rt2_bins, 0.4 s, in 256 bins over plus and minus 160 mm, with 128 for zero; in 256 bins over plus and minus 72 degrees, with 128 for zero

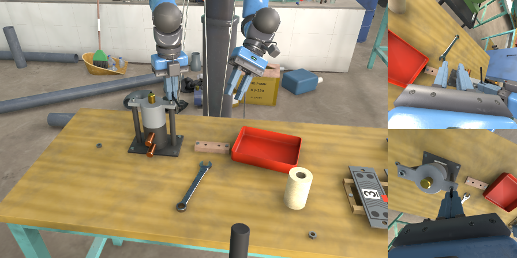R 600 132 207, 1 0 -100, -73 69 -1, 5. L 559 312 228, 65 -15 -74, 42 -75 52, 24. Base. Camera 1307 555 662, -73 -36 -58, -43 90 -2

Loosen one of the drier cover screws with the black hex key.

0 122 130 128 128 129 213 255 128 128 128 128 128 128 190 128 128 128
